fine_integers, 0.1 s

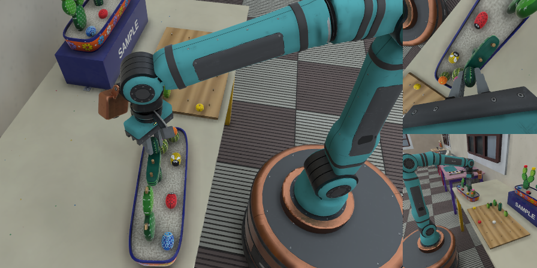R 584 179 906, 0 1 -100, 51 86 1, 24. Camera 375 655 1583, 11 -61 -78, -98 -18 0
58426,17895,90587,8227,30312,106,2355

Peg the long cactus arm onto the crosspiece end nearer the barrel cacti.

58420,17927,90567,8224,30311,98,3755
